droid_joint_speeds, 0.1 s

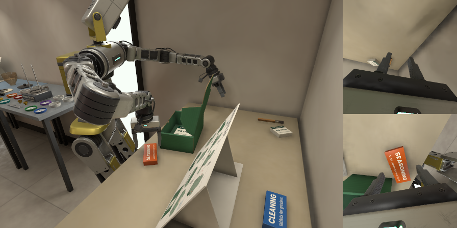R joints 86 60 -118 141 65 -69 -12, 252 -188 77, -1 7 -100, -99 -13 0, 86. L joints 73 41 -77 71 71 -60 16, 633 250 135, 45 -13 -88, 27 96 0, 45. Torso joints 426. Base. Camera 420 -877 548, -8 90 -43, 100 7 -4

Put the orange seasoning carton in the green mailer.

[-0.12, -0.18, -0.22, -0.19, -0.25, 0.21, 0.01, 0.22, 0.00, -0.01, 0.00, -0.01, 0.01, 0.00, -0.01, 0.59, -0.003, 0.000, 0.000, 0.00]
